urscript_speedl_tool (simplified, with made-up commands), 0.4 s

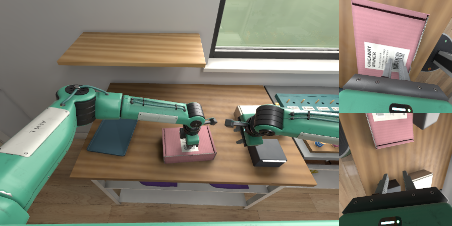R 283 562 366, -2 94 35, -7 -35 93, 40. L 87 649 377, 0 100 1, 8 1 -100, 18. Base. Head -1 49. Camera 734, 0 75 66, 100 0 0

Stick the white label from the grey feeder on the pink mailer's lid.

right: speedl(in_tool([-0.001, 0.002, 0.001, 0.00, 0.00, 0.00]), a=5)
right: rq_move(162)
left: speedl(in_tool([-0.017, 0.000, -0.075, 0.03, 0.00, 0.00]), a=5)
left: rq_move(199)
set_base([0.000, 0.000, 0.000])
set_head([0.00, 0.00])
